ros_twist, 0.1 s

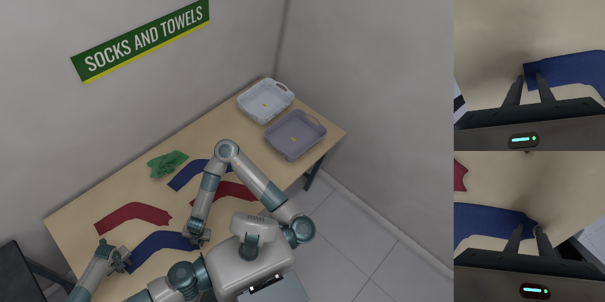R 294 134 14, 3 5 -100, -52 -85 -6, 36. L 319 487 14, 2 -5 -100, 40 -92 6, 36. Base. Camera -194 206 1487, 52 -24 -82, -40 -92 1

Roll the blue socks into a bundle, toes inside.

right_twist: {linear: {x: 0.005, y: 0.011, z: 0.004}, angular: {x: 0.00, y: 0.00, z: 0.00}}
right_gripper: {position: 0.036}
left_twist: {linear: {x: 0.003, y: -0.010, z: 0.004}, angular: {x: 0.00, y: 0.00, z: 0.00}}
left_gripper: {position: 0.036}
cmd_vel: {linear: {x: 0.000, y: 0.000}, angular: {z: 0.00}}
